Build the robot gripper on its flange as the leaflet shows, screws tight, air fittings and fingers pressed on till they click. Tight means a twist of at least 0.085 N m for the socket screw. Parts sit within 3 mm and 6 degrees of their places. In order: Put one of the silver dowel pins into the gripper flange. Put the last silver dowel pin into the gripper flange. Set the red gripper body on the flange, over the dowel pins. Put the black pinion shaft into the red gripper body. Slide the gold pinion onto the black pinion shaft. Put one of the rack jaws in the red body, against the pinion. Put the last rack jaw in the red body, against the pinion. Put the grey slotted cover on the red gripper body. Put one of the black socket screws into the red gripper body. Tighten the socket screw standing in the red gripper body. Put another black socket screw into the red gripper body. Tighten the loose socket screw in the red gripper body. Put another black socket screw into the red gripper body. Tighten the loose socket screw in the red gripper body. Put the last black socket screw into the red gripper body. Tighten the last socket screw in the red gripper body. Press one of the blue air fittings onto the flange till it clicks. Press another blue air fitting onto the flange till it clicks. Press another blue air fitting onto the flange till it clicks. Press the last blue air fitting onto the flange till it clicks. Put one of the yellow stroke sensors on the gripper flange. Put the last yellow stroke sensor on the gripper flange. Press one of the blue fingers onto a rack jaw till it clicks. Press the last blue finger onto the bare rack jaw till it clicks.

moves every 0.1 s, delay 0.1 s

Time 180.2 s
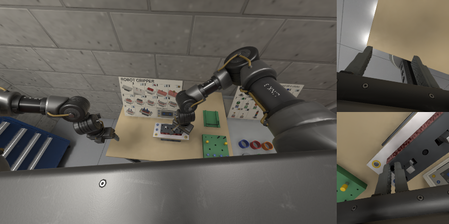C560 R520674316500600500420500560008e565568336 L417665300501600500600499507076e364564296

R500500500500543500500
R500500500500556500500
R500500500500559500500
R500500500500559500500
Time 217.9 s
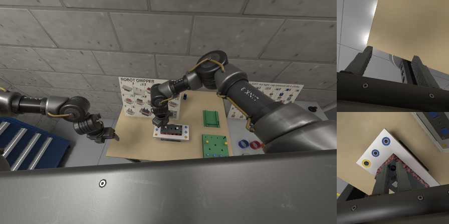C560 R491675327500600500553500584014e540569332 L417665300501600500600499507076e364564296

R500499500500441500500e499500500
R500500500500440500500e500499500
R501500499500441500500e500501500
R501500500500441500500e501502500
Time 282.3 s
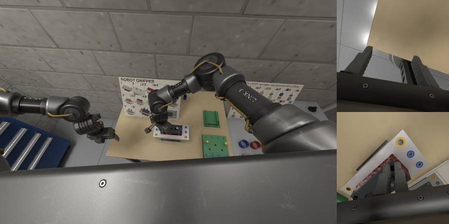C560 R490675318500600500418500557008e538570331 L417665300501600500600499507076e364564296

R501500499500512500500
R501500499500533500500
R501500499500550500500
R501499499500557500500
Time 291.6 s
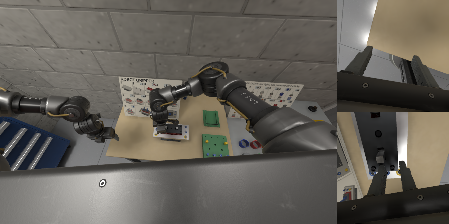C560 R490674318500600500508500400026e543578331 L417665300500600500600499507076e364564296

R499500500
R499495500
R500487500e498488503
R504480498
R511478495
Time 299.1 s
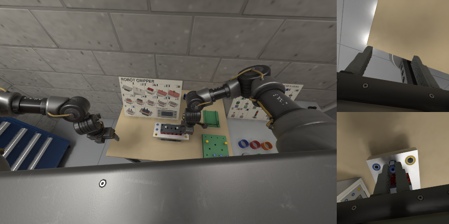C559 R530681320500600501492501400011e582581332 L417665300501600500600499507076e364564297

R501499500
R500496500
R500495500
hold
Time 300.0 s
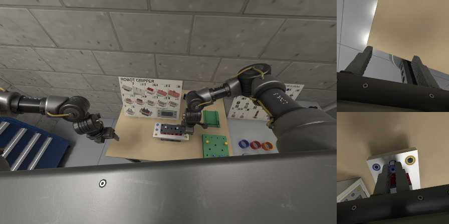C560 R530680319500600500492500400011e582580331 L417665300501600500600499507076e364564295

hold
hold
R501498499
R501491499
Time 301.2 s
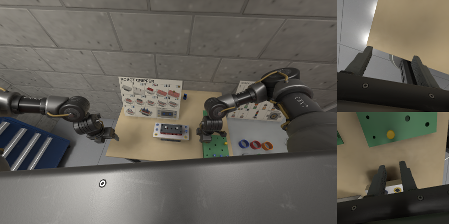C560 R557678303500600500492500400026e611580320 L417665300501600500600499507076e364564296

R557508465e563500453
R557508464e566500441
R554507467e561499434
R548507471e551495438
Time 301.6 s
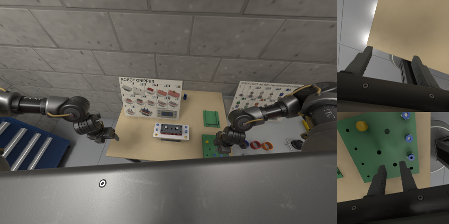C560 R579682289500600500492500400026e636580298 L417665300501600500600499507076e364564295

R536508478e534493453
R522511486e519497471
R510514494e507503486
R504515499e500507495
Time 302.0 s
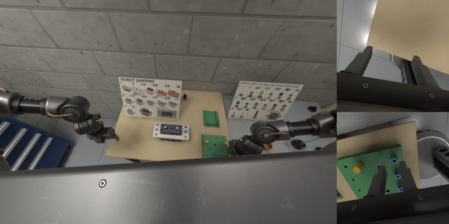C559 R592685282500600500492500400026e645579286 L417665300500600500600500507076e364564296

R501512500e498506499
Re499503501
hold
hold
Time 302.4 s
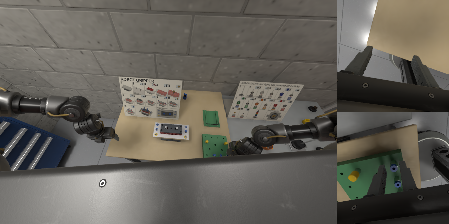C560 R592689281500600500492500400026e644580285 L417665300500600500600500507076e364564296

hold
R500500500500500500474
hold
R500500500
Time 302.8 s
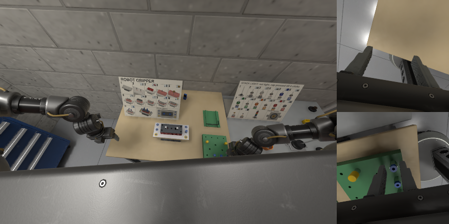C560 R592689281500600500492500400018e644580285 L417665300501600500600499507076e364564296

hold
R500499500
R500491500
R499482501
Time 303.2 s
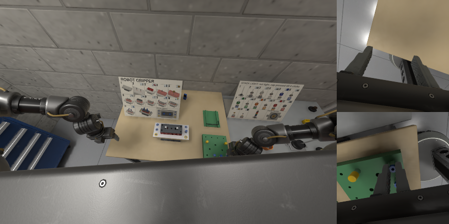C560 R592689281500600500492500400011e645580285 L417665300500600500600499507076e364564296

R495473504
R488470509
R472475521
R457485533
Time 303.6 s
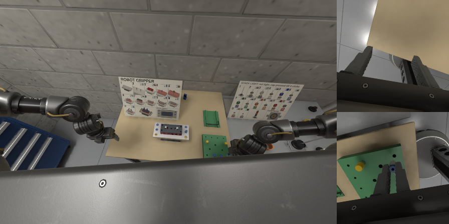C559 R589678284500600500492500400011e643576291 L417665300500600500600500507076e364564296

R448493540e444506568
R444495543e438503564
R445495542e439498555
R445495541
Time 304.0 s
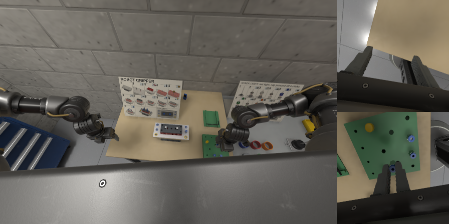C560 R572676297500600500492500400011e626578309 L417665300500600500600500507076e364564295

R445495541
R446495541
R447495541
R449495539
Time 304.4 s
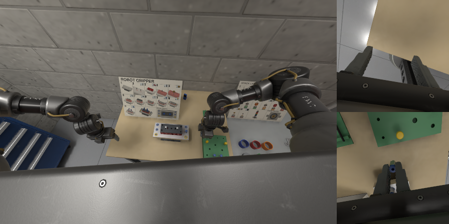C560 R548673315500600500492500400011e599576327 L417665300500600500600500507076e364564296

R456497533
R467500524
R481505514
R492508506e490502502
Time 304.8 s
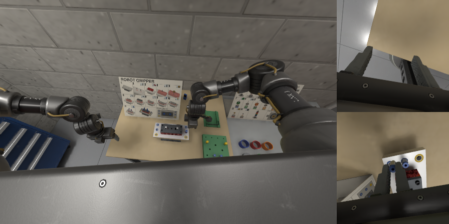C560 R532673327500600500492500400011e586576331 L417665300501600500600499507076e365564296

hold
R500502501
hold
hold
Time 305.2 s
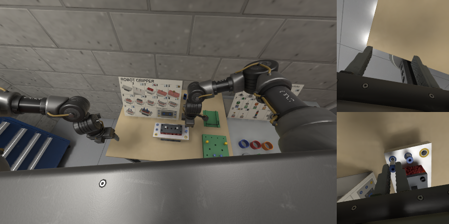C560 R531675328500600500492500400011e584576332 L417665300500600500600500507076e364564296

hold
R501505500
R501509500
R501511500
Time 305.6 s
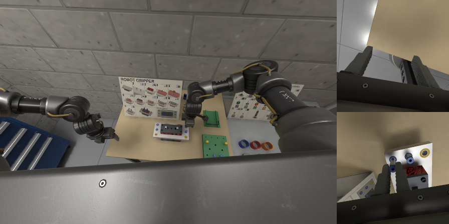C560 R531676328500600500492500400011e584577331 L417665300501600500600499507076e364564296

R500508500
hold
R500502499
hold
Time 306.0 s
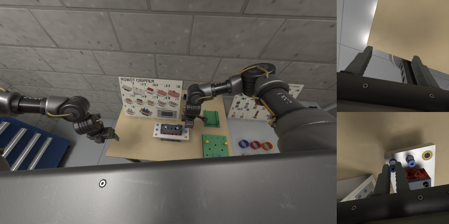C560 R531679328500600500492500400011e584579331 L417665300501600500600499507076e364564296

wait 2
R500503499
R500507499
R500509499
R500508499
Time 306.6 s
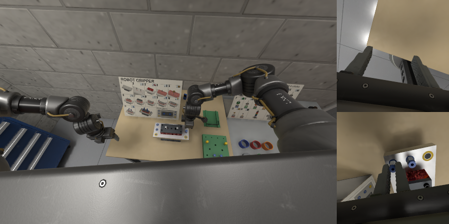C560 R531680328500600500492500400011e584580331 L417665300501600500600499507076e364564296

R500510500
R501512500
R500512500
hold
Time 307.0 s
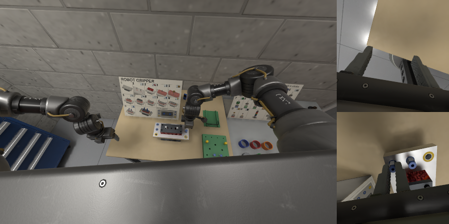C559 R531681329500600500492500400011e584581331 L417665300501600500600499507076e364564297

R500508499
R500504499
R500500499
R500496499
hold
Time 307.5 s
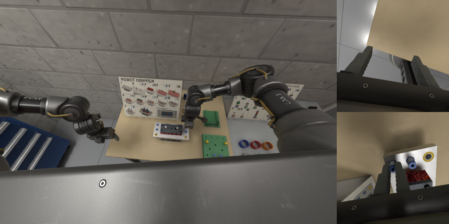C560 R531680328500600500492500400011e584580330 L417665300501600500600499507076e364564295

hold
hold
hold
hold
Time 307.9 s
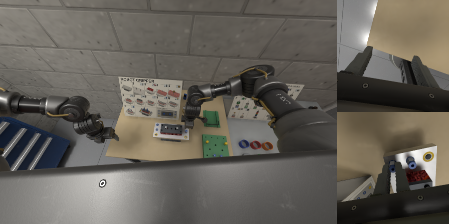C560 R531680328500600500492500400011e584580330 L417665300501600500600499507076e364564295

R500496500500501500515
hold
hold
hold
R500496500
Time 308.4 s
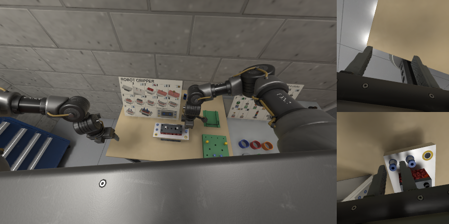C559 R531679328500600500491500400026e584580331 L417665300501600500600499507076e364564296

R500489500
R502484498
R506484492
R515491482
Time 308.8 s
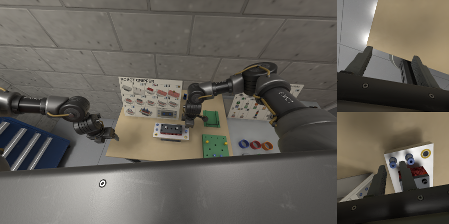C560 R532675328500600500491500400026e586577331 L417665300501600500600499507076e364564295

R526500471e524501493
R537508461e533507488
R541511456e537512483
R543512453e540515479
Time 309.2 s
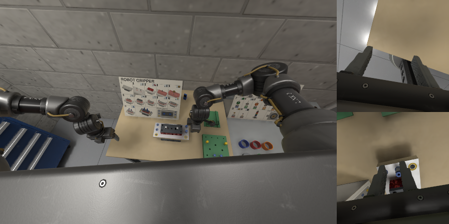C560 R542675316500600500491500400026e597579327 L417665300501600500600499507076e364564296

R543511453e540514476
R542511452e541514473
R542511452e543514468
R539511457e542511466
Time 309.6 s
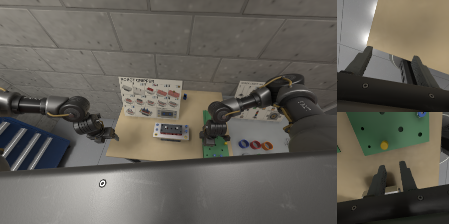C560 R559680297500600500491500400026e614585317 L417665300501600500600499507076e364564296

R535510463
R526511472
R515513483
R506515493
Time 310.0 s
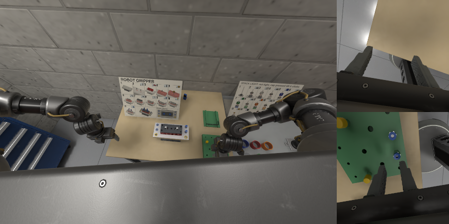C559 R571684284500600500491500400026e625588305 L417665300500600500600500507076e364564296

R502514498
R500511500
hold
hold
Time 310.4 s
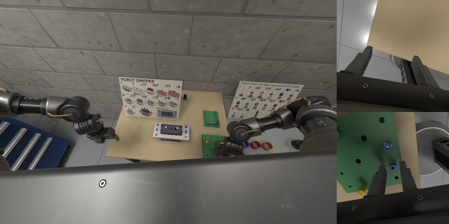C560 R572689283500600500491500400026e627591302 L417665300501600500600499507076e364564295

hold
hold
R500500500500500500474
hold
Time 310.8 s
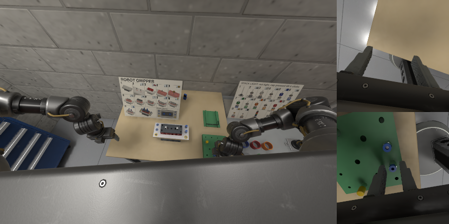C560 R572689283500600500491500400022e627591302 L417665300501600500600499507076e364564296

hold
hold
R500499500
R500491500
R499483500
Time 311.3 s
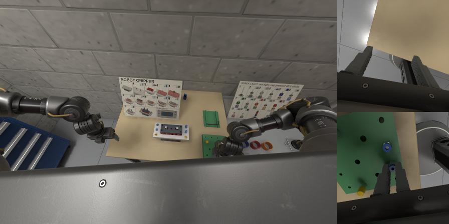C560 R572689283500600500491500400011e627590302 L417665300501600500600499507076e364564296

R496476502
R489474505
R473477512e461491539
R457482519e439494549
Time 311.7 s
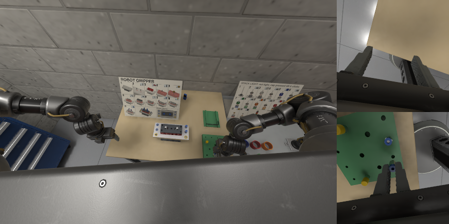C560 R570681284500600500491500400011e625587307 L417665300500600500600500507076e364564296

R445484525e425492551
R440484527e423488544
R438484527e428484536
R439483526
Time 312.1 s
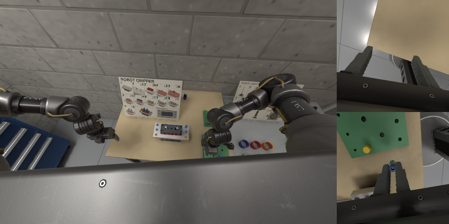C560 R549673293500600500491500400011e593581327 L417665300501600500600499507076e365564295

R440483526e435474522
R440483527e438470518
R440484527e444473512
R439484527e450479506
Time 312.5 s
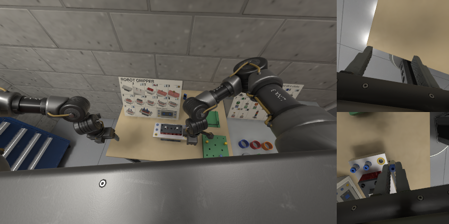C560 R525667304500600500491500400011e568571335 L417665300500600500600500507076e364564296

R440483527
R440483527
R440486526
R440490526
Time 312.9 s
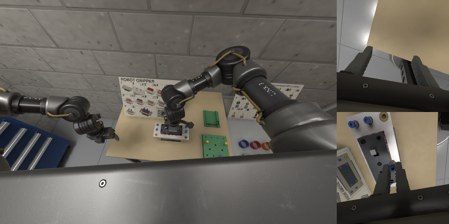C560 R504661313501600500491500400011e554566335 L417665300501600500600499507076e364564296

R448502523
R459516519
R477531511
R491539505
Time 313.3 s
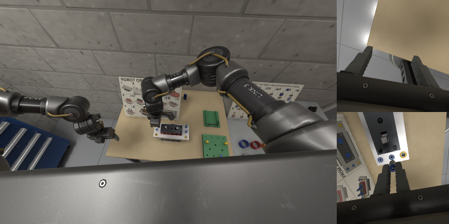C560 R484661322501600499491499400011e537566332 L417665300501600500600499507076e365564296

R500534501
R502523500
R502511500
R501505499
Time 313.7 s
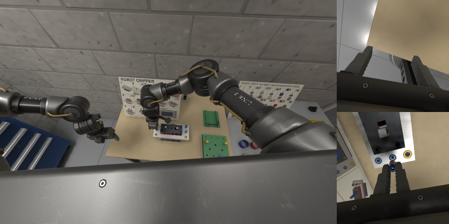C560 R481674324500600500491500400011e533575328 L417665300500600500600500507076e364564296

hold
hold
hold
R501504500
R501509500
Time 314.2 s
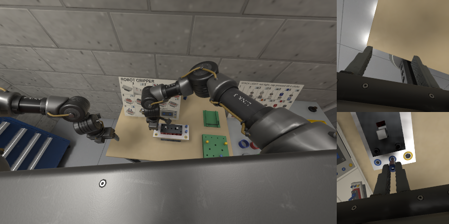C560 R481675324500600500491500400011e534576328 L417665300501600500600499507076e364564296

R500510500
R500508501
hold
R500502500
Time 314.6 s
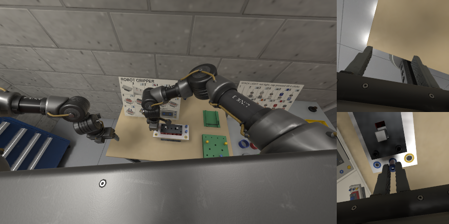C560 R481678324500600500491500400011e533578327 L417665300501600500600499507076e364564296

hold
hold
R500504500
R500507500
R501509500
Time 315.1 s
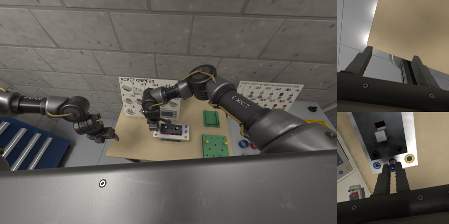C560 R481680324500600500491500400011e533580327 L417665300501600500600499507076e364564296

R500508500
R501511500
R501512500
R501512500
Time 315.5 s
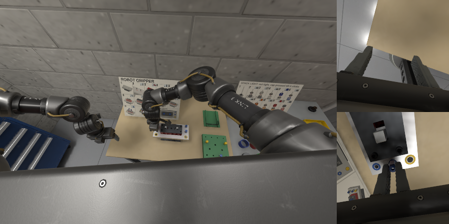C559 R481681325500600500491500400011e533580327 L417665300500600500600500507076e364564296

R501511500
R501508500
R501504500
R501500500
R501496500
